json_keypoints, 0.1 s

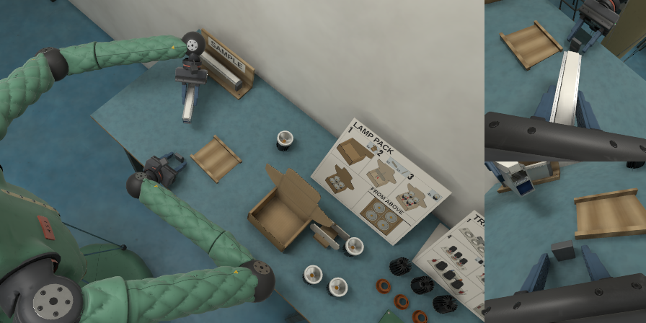R 592 73 22, 82 21 -53, 24 -97 0, 54. L 755 203 103, -51 -51 -69, -70 71 -1, 32. Base. Camera 329 -516 1470, 29 28 -92, 77 -63 5
{"right": {"points": [493.7, 47.9, 85.6, 583.3, 108.4, 21.8, 601.3, 36.8, 21.9]}, "left": {"points": [815.5, 264.1, 186.8, 736.3, 221.2, 103.4, 772.8, 184.5, 103.6]}, "base": [0.0, 0.0, 0.000]}

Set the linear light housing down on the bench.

{"right": {"points": [496.2, 48.5, 82.5, 585.7, 109.2, 18.8, 603.8, 37.6, 18.8]}, "left": {"points": [815.3, 264.2, 187.9, 747.4, 210.3, 104.3, 761.5, 196.1, 104.4]}}
